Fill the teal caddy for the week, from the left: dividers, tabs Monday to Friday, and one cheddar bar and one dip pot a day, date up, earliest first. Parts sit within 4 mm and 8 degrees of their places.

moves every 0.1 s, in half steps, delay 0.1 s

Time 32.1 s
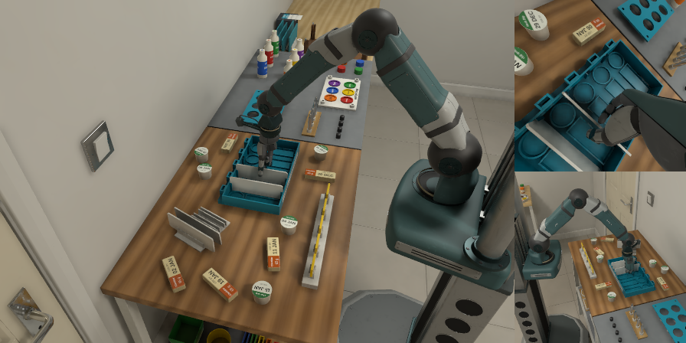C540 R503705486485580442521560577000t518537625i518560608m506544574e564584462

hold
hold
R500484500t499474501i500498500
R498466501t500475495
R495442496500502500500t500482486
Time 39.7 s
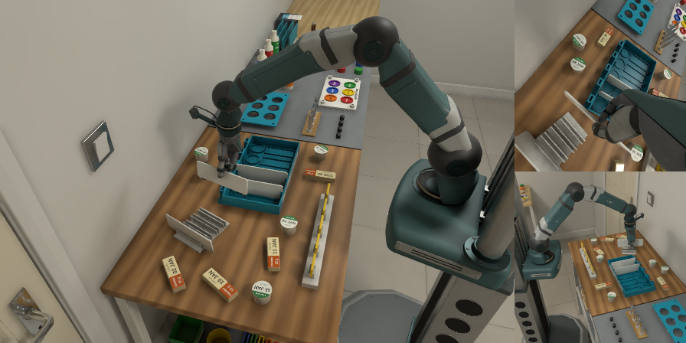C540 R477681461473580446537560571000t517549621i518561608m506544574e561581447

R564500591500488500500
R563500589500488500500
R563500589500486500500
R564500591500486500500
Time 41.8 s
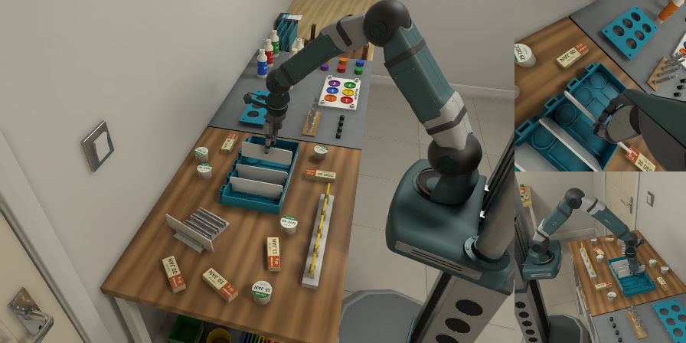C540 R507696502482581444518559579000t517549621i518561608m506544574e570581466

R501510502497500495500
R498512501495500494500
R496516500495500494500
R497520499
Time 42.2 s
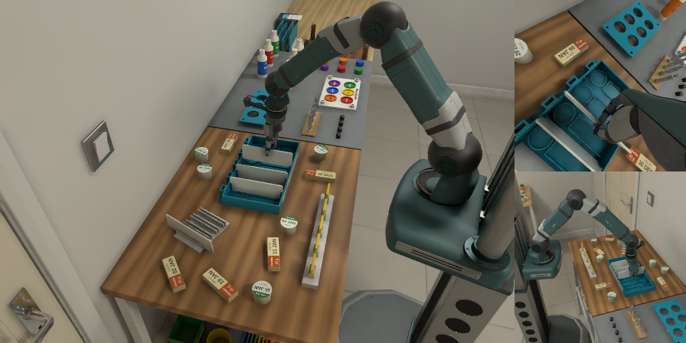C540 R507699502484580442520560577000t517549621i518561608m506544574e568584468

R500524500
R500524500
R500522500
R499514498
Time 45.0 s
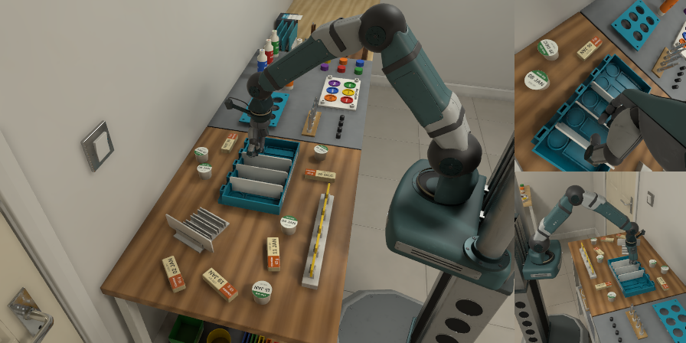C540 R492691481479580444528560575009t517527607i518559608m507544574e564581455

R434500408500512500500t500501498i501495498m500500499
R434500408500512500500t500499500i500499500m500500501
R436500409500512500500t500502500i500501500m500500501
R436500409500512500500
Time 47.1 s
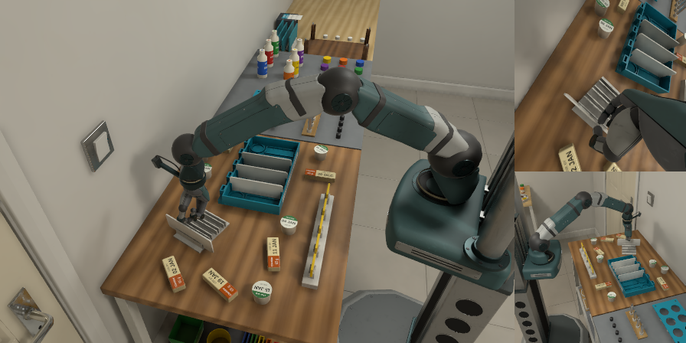C540 R452697425465580451547560565000t518540612i519558608m506544574e541603431

Rt499504506
Rt499502505
Rt499500505
Rt499498504
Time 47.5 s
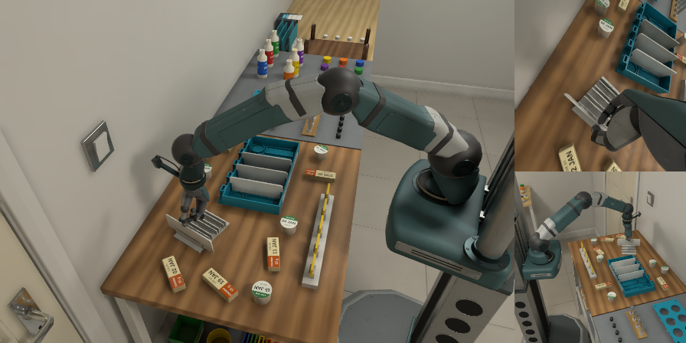C540 R452697425465580451547560565000t517542619i519558608m506544574e541603431

hold
Rt500497502
Rt500498502
hold
Rt499498501
R501500502
R502510504
R500520504
R499528503
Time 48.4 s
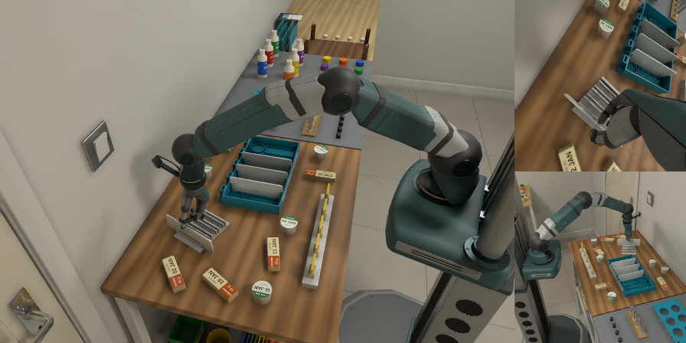C540 R452699426465580451547560565000t516538623i519558608m506544574e541604431

R499528503
R500526500
R500520500
R499512498
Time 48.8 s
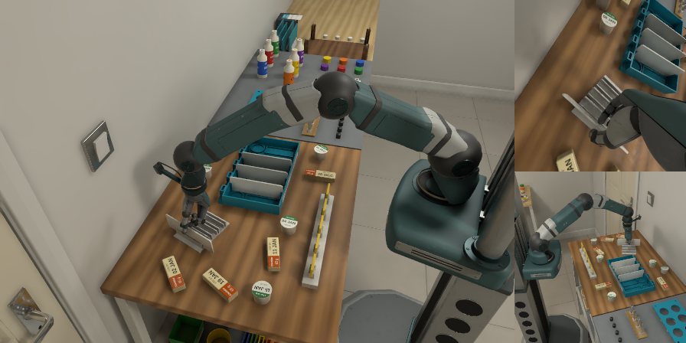C540 R452704426465580451547560565000t516538623i519558608m506544574e539606432

Rt500499501
hold
hold
Rt500488501
Rt500502500
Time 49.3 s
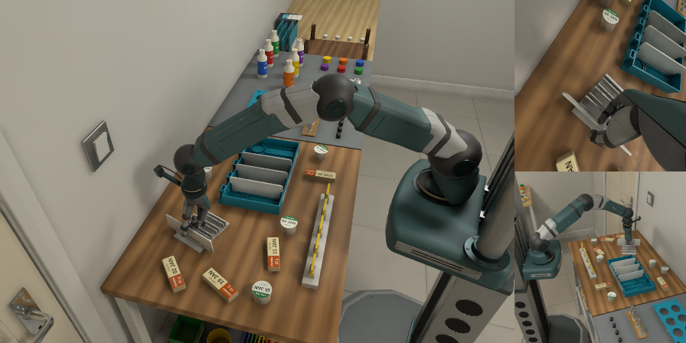C540 R452705426465580451547560565002t516534624i519558608m506544574e539607431

Rt502517496
Rt502520495
Rt502513496
Rt502508497
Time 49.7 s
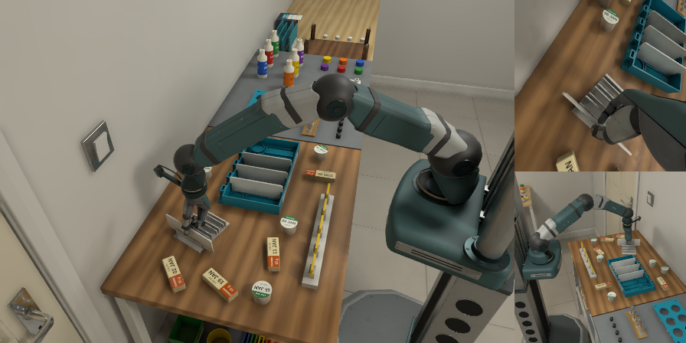C540 R452705426465580451547560565000t517546622i518559608m506544574e539606431

Rt502509496
hold
hold
R501486502
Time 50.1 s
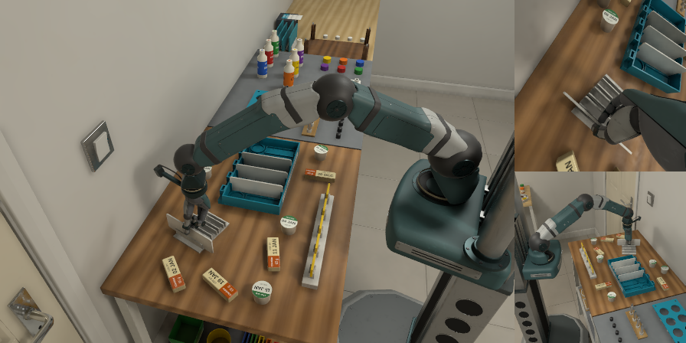C540 R452705426465580451547560565000t517548621i518560608m506544574e539606431

R501468502
R501442502
R501426502
R503414505
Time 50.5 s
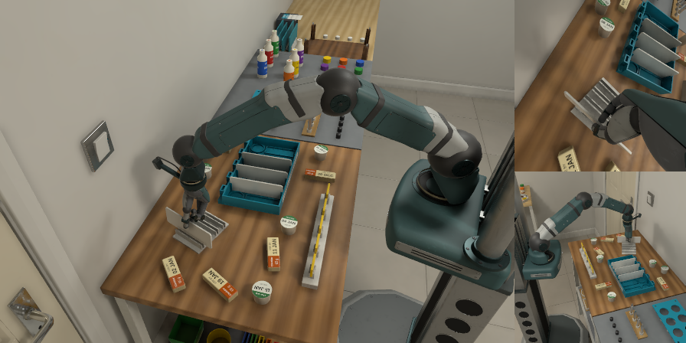C540 R452695426465580451547560565000t517548621i518561609m506544574e542602432

R509412513500498500500
R528436544500494500500
R550466578500492500500
R560490597500490500500
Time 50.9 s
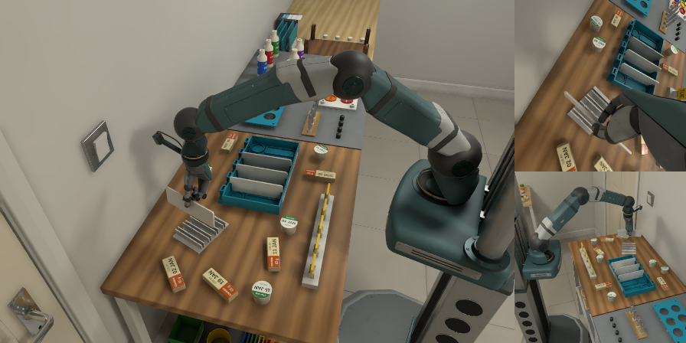C540 R457682434466580450545560566000t518548621i518561609m506544574e549592436

R563496602500488500500
R564500600499488498500
R565500602499488498500
R565500602500488500500
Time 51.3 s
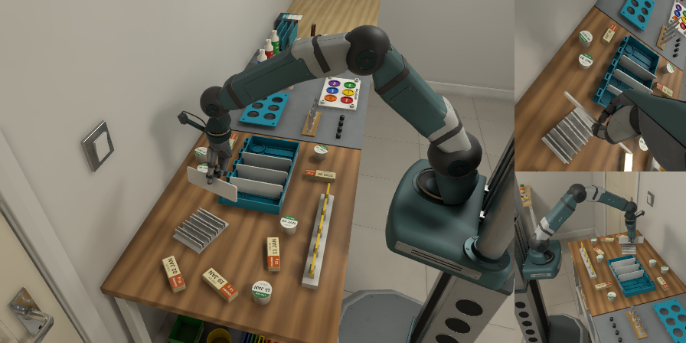C540 R471681455471580448539560570000t518548621i518561609m506544574e557584445

R565500602500488500500
R565500602500490500500
R563500602500490500500
R564500600500488500500
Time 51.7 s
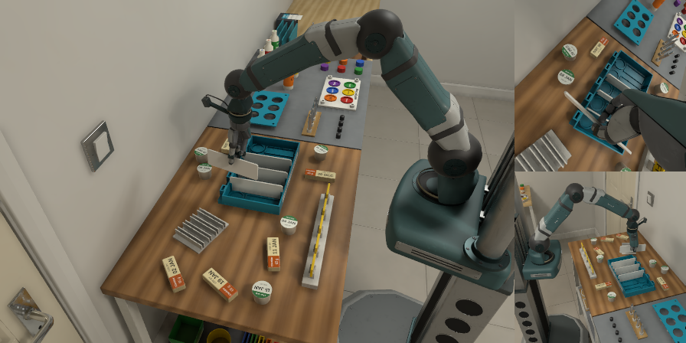C540 R484681476474580445533560573000t518548621i518561609m506544574e564580453

R564500600499488498500
R564500600500488500500
R563500602500490500500
R563500602500490500500
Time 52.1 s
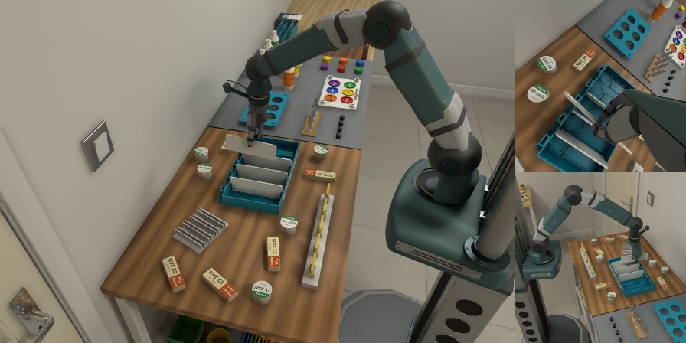C540 R497681497479580443527560575000t518548621i518561609m506544574e570579462

R563504598500490500500
R555516588500490500500
R546530575500490500500
R528540544
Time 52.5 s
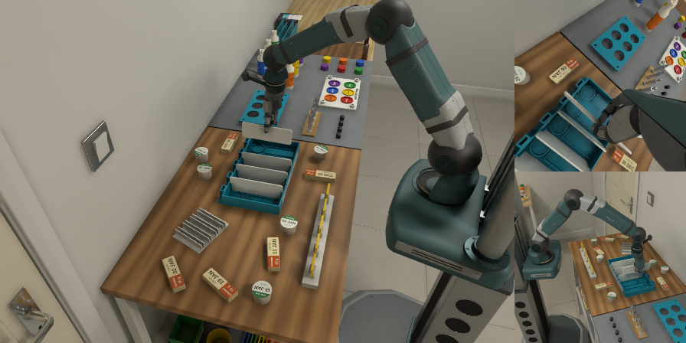C540 R509684516484580442522560577000t518548621i518561609m506544574e573582471

R511540517
R501524502
hold
R500500500
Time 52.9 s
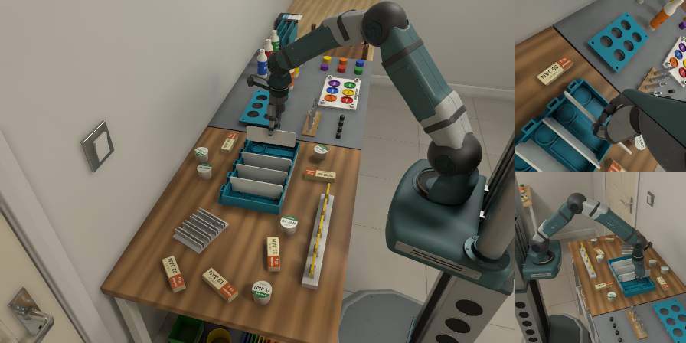C540 R511690518484580442521560577000t518548621i518561609m506544574e572584473

hold
R501502497
R503512496505500504500
R504524495506498508500
R504528495505498506500
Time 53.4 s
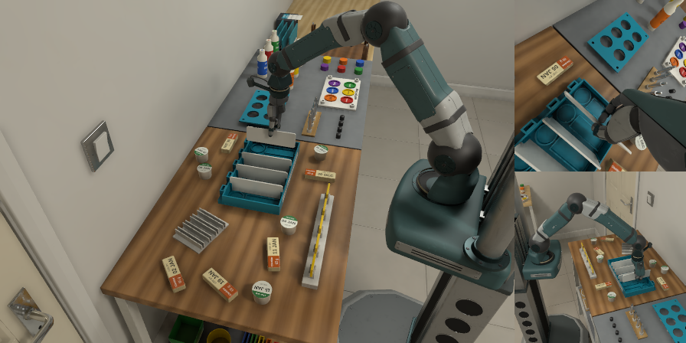C540 R511692517483581443520559578000t518548621i518561609m506544574e572584473

R504526498505498504500
R504520498
R504512500500500500500
R503508501496500497500
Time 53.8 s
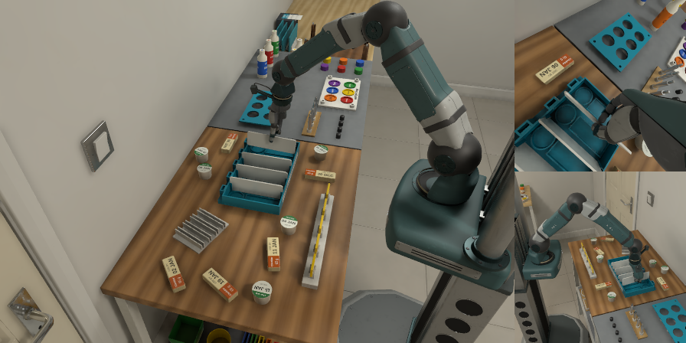C540 R512696517481582445517558580000t518548621i518561609m506544574e572584473

R501510502495500494500
R498512501495500494500
R497516499495500496500
R497520499
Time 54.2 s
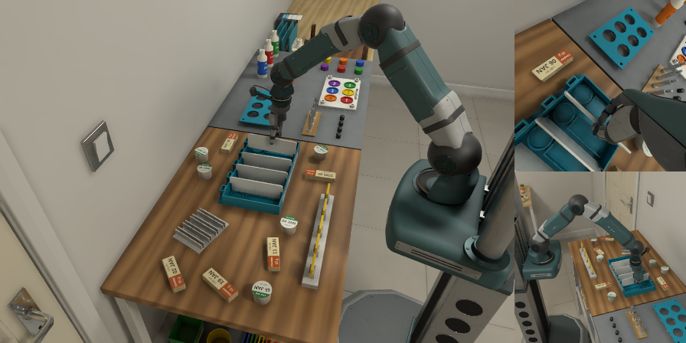C540 R512699517484580442520560578000t518548621i518561609m506544574e570587475

R497526499
R500526500
R500522500
R500514500
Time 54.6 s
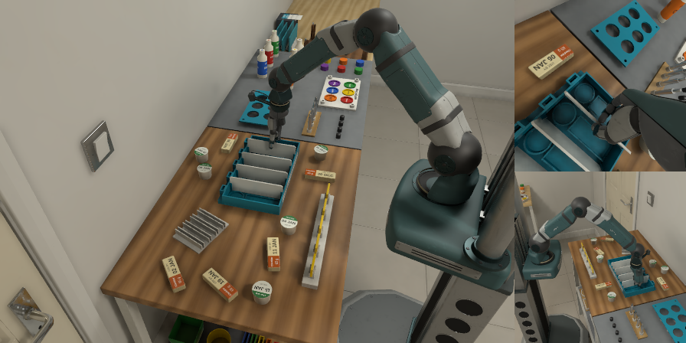C540 R511704517485580442520560578000t518548621i518561609m506544574e568590477

hold
hold
Rt506491504i500499500
Rt506469507
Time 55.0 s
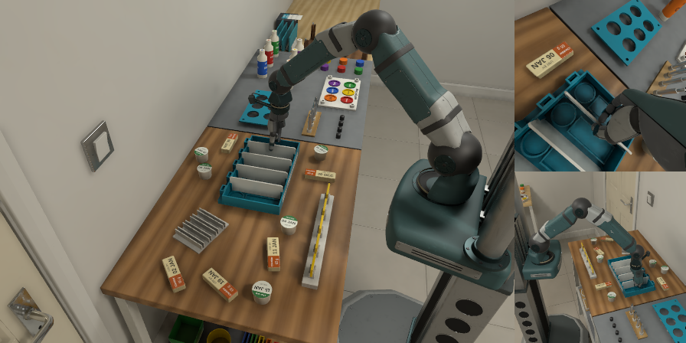C540 R511705517485580442520560578000t519547622i518561609m506544574e568590477

Rt507468506
Rt499484502i500501500
Rt494507499
Rt492513498
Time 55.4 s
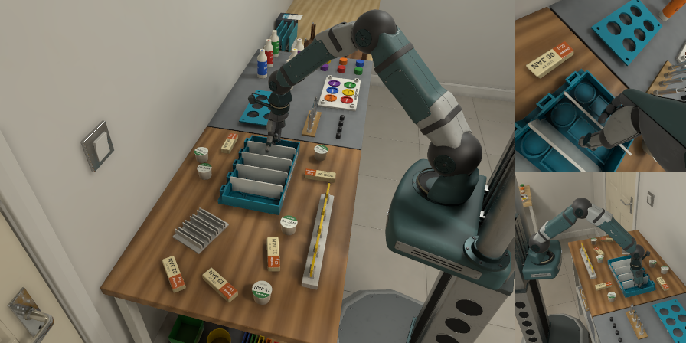C540 R511705517485580442520560578014t522523627i518561609m506544574e568590477

Rt495513498
Rt497509498
hold
hold
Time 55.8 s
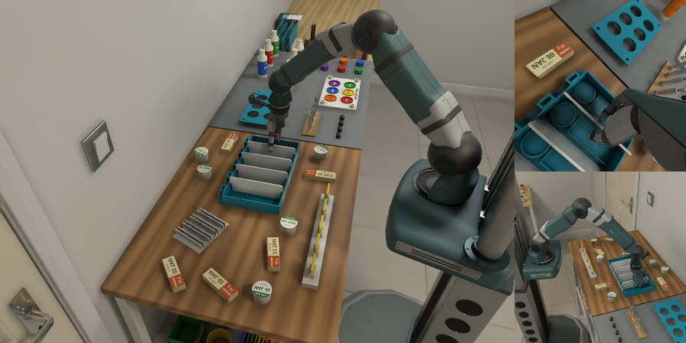C540 R511705517485580442520560578001t516536625i518561609m506544574e568590477

R500484500t499481501i500496499
R500466500t500475498
R503444494500496500500t501482490
R506432481500492500500t500493482
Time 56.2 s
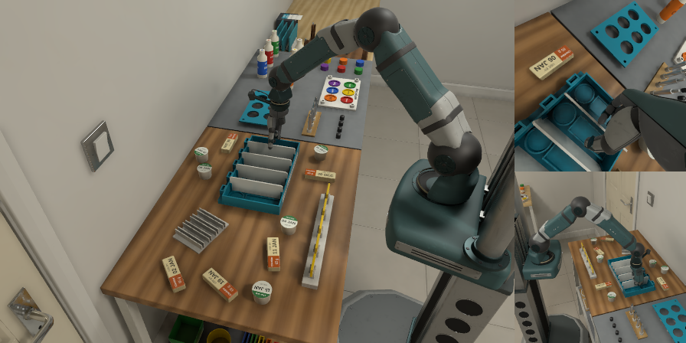C540 R511699517485580442519560578018t516517623i518558608m506544574e570587475

R513446452499480498500t500499484
R518472427499468498500t500503490
R520492413499462498500t501508496
R521498410500462500500t501513499
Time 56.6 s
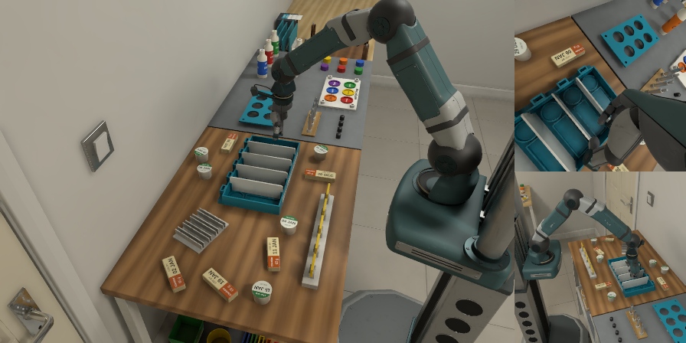C540 R515691504497580440504560580015t517520607i518557608m506544574e574579466

R522500409500462500500t501512500
R522500409500460500500t501511500
R521500412499460498500t500500499i500498499
R521500412499462498500t500502497i501493497m500500497
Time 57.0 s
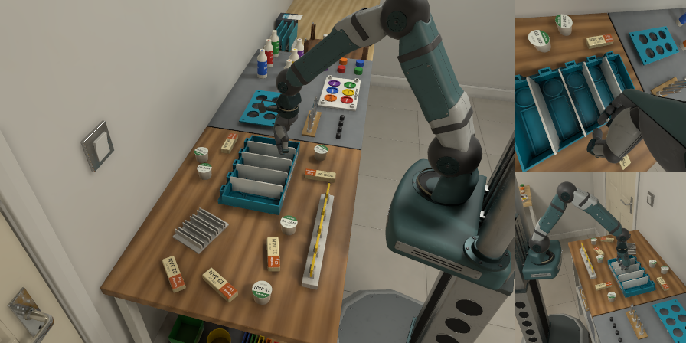C540 R520691485513580442482560578002t518533607i518557608m506544574e578573457

R521500410500462500500t500502500i500500501m499500500
R521498410500462500500i499502501m500500501
R521498412499462498500t500503501
R521500412499462498500t501502498i501498498m500500499
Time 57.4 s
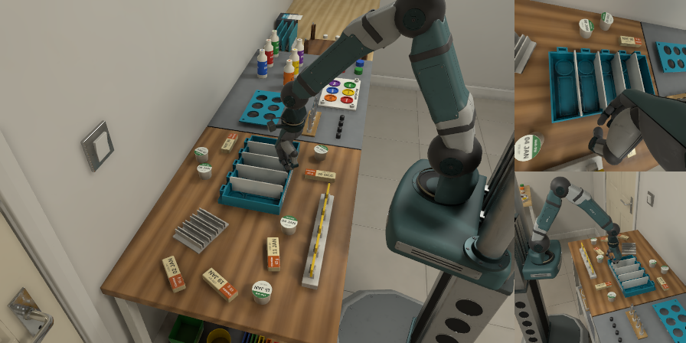C540 R525691467529580447461560570000t518535606i519557608m506544574e581569449

R521500410500462500500t501506496i502493496m500500497
R522500409500462500500t500501501i500501501m499500500
R521500410500462500500m500500501
R521500410499462498500m500500502
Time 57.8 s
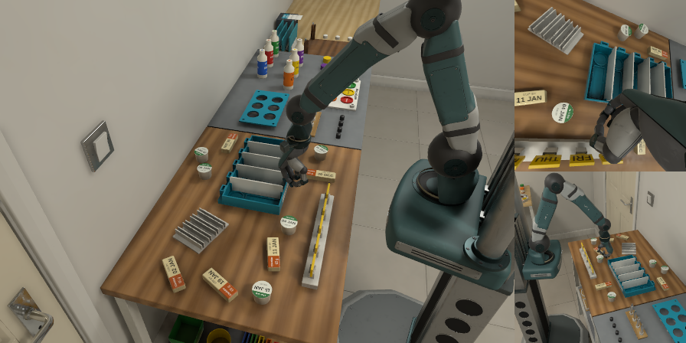C540 R530691448542580457443560557000t518537606i519555607m506543574e585566441

R521500410499462498500
R521500407500462500500
R520498408500462500500
R522500409500462500500
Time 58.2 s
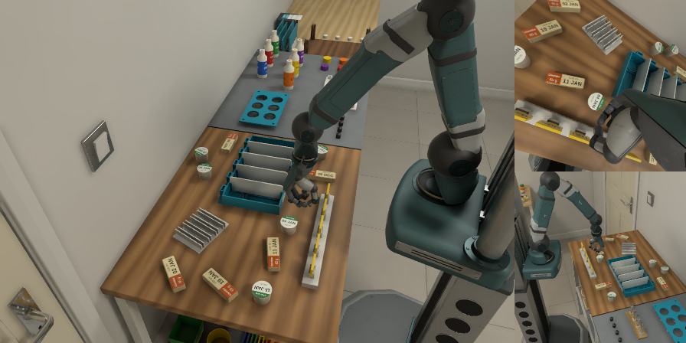C540 R535691430552580471430560539000t518537607i519557608m506543574e587565434

R521502412500464500500
R520506417500466500500
R511516444500478500500
R504526473500490500500
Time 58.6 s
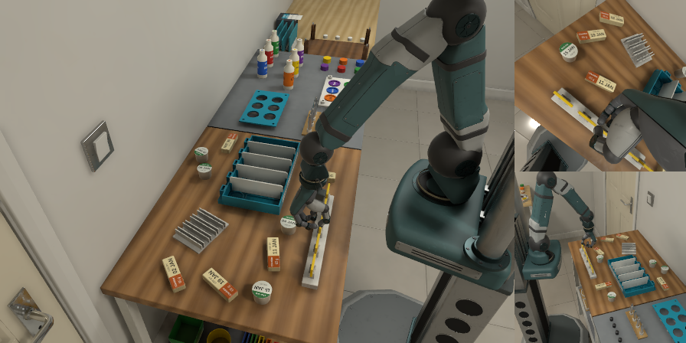C540 R539693414558580484423560522000t518537607i519557608m506543574e588565429

R499520494
hold
hold
R500500500
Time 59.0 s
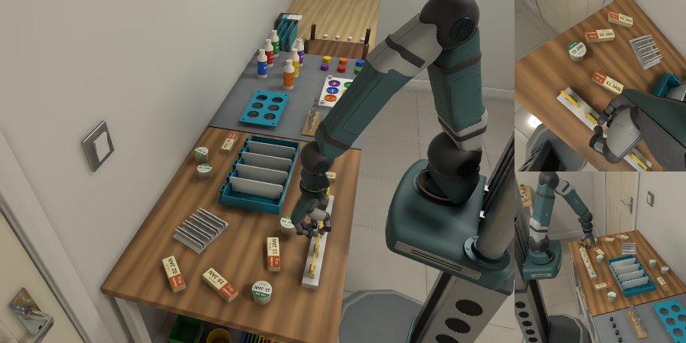C540 R539695414558580484423560521000t518537607i519557608m506543574e585566428

Rt501498507
Rt501506507
Rt500506506
Rt499506506
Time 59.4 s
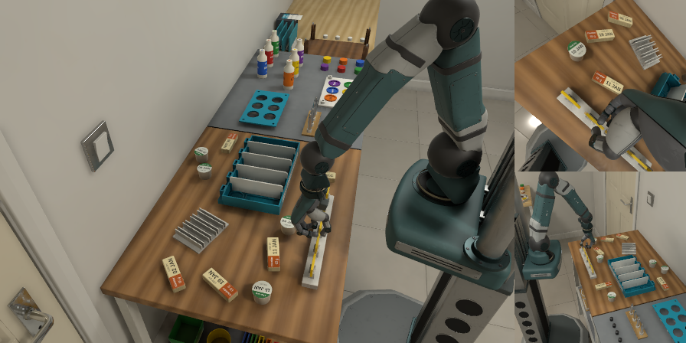C540 R539695413558580484423560521000t518540614i519557608m506543574e585566428

Rt499501505
Rt499499505
Rt499498504
Rt499498503
Rt499498502
Rt500498502
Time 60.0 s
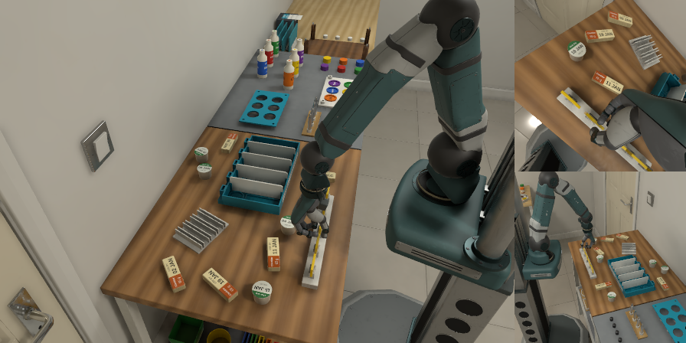C540 R539695413558580484423560521000t517537623i519557608m506543574e585566428

Rt500498501
Rt500498501
hold
R500502500
R498510505t500499501
R497520508
R497526506
R497528504t500499500
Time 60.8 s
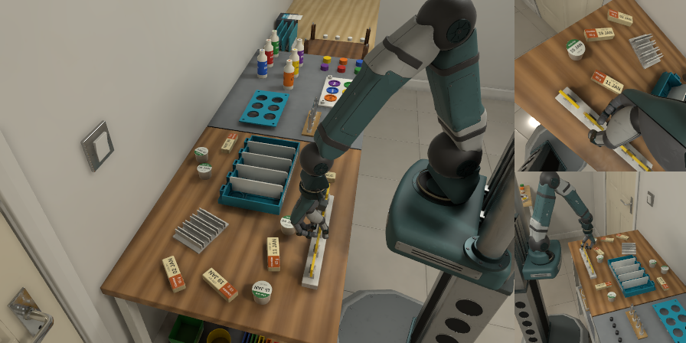C540 R539698415558580484423560521000t516536624i519557608m506543574e582567428

R501526502
R503522501
R502512499
R502504499
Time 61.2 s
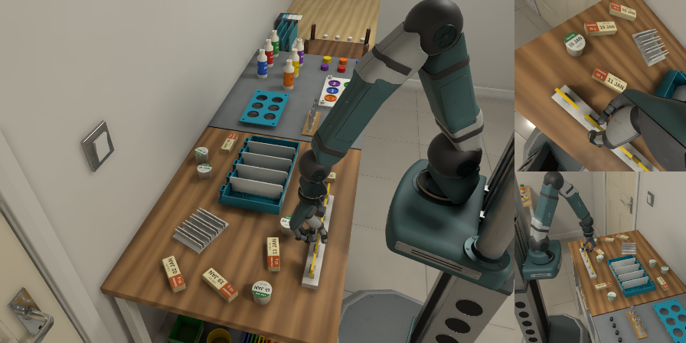C540 R539703415558580484423560521000t516535624i519557608m506544574e578569427

hold
hold
hold
Rt500486501
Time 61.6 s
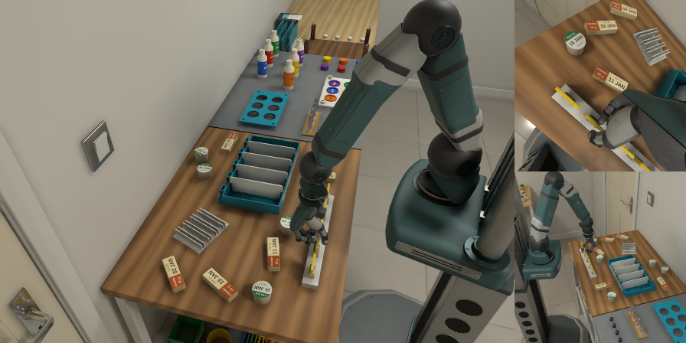C540 R539703415558580484423560521000t516535624i519557608m506544574e578569427

R500500500t499495501
Rt501516497
hold
hold
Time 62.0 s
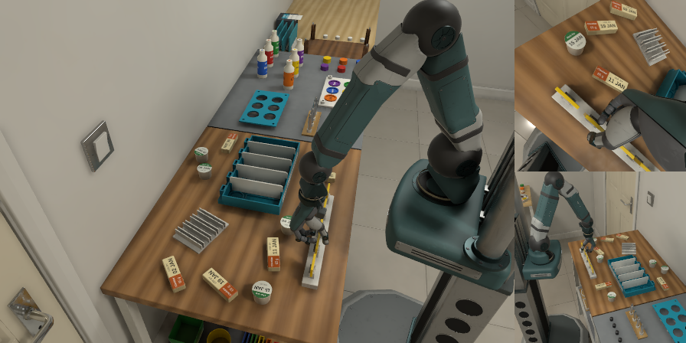C540 R539703415558580484423560521000t517542623i519557608m506544574e578569427

Rt501508497
Rt501509496
Rt501510496
Rt503511496
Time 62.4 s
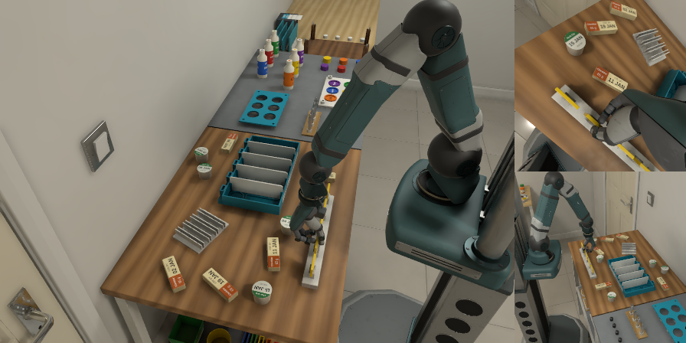C540 R539703415558580484423560521000t517544622i519559608m506544574e578569427

Rt503512495
hold
Rt502511496
R500500500
R500486500
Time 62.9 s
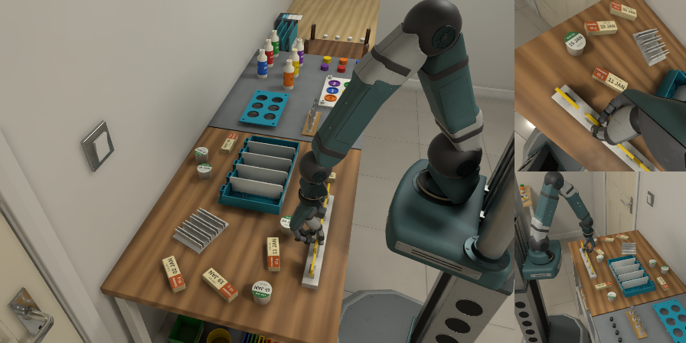C540 R539703415558580484423560521000t517545622i519559608m506544574e579569427

R500470500
R498450501
R496436502
R490422507
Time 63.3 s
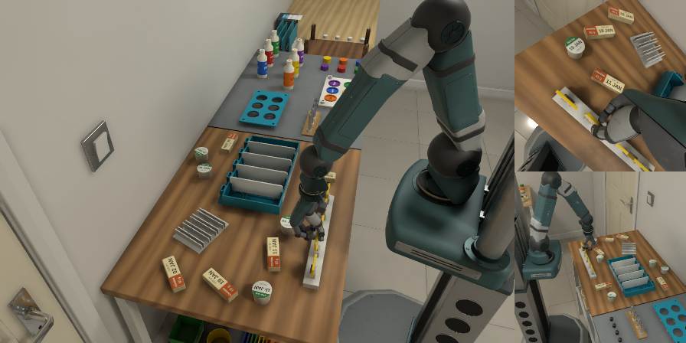C540 R539696415558580484423560521000t517546622i518560609m506544574e586565428

R480420517
R454444542
R428476565
R412496578
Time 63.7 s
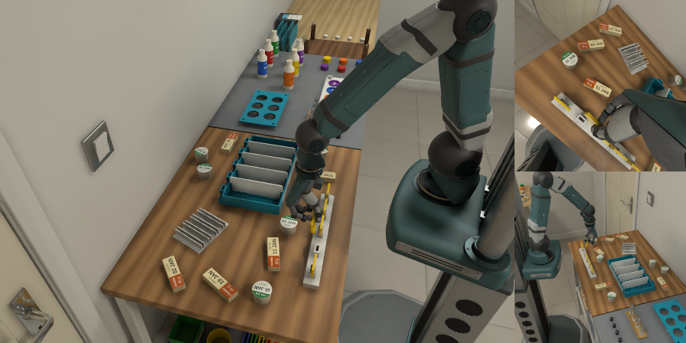C540 R532682421557580484423560521000t517546622i518560609m506544574e589564431

R410502579
R412502578
R412502578
R410502579
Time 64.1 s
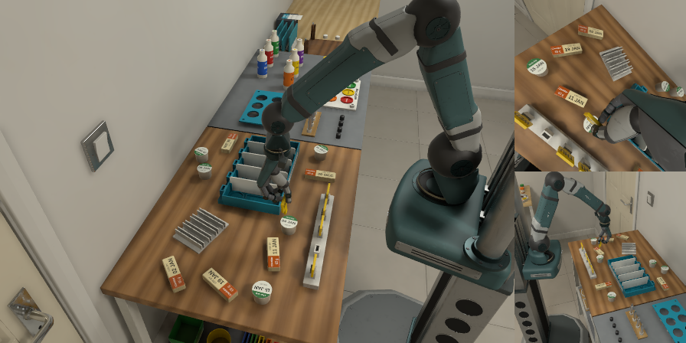C540 R514682437558580484423560521000t517546622i518560609m506544574e575570437

R412500578
R412500578
R412502578
R411502581
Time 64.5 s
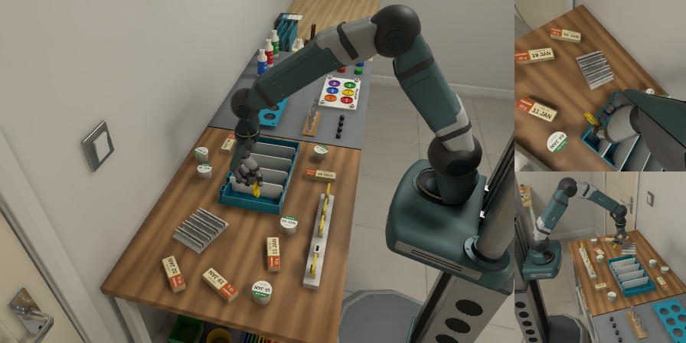C540 R496682453558580484423560521000t517546622i518560609m506544574e562580444

R412502578
R418510572
R429522562
R455532539
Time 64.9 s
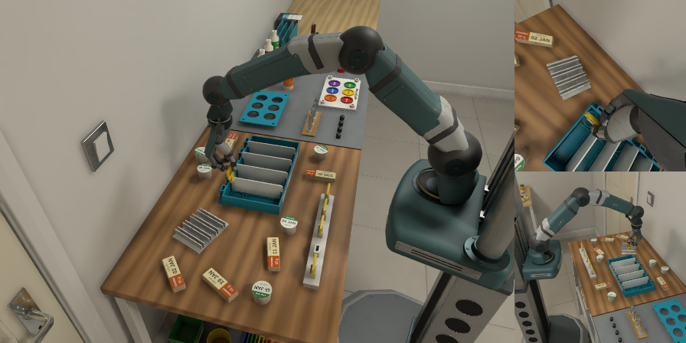C540 R478684468558580484423560521000t517546622i518560609m506544574e549595452

R480536517
R497524504
hold
hold
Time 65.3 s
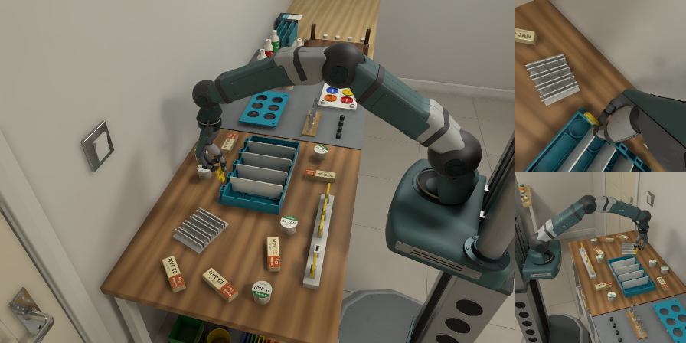C540 R474689472558580484423560521000t517546622i518560609m506544574e547599454

hold
R500510500502500508500
R503522501505498513500
R507530501505498518500
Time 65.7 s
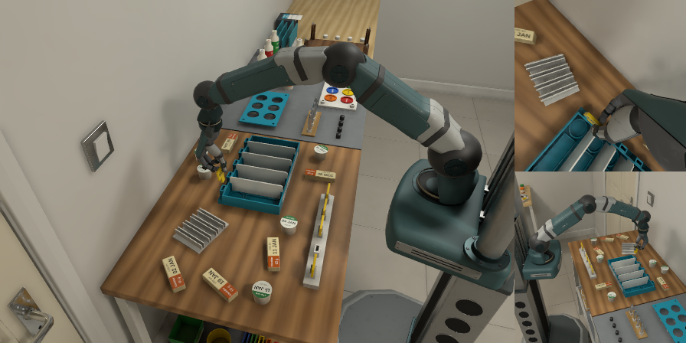C540 R474691472555582485421557522000t517546622i518560609m506544574e548597453

R507532501506498520500
R503526501505498513500
R501522502
R500520500501500502500
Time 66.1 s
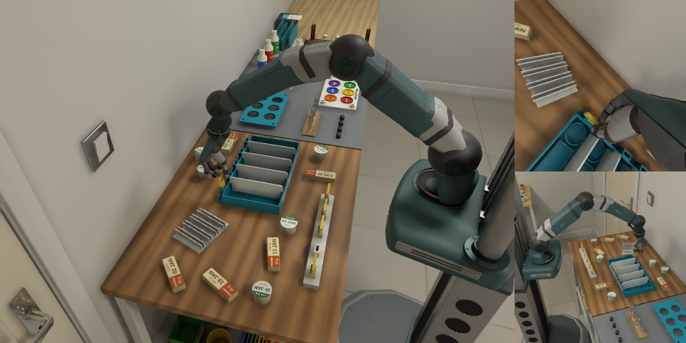C540 R474697473547588489415548522000t517546622i518560609m506544574e550595453

R500522500
R500522500
R500522500
hold
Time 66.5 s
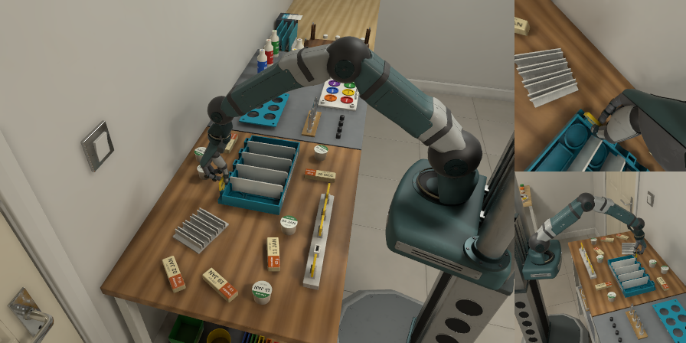C540 R474701473546588489415548522000t517546622i518560609m506544574e548597453

R500504500
hold
R500500500
Rt505491503i500499500
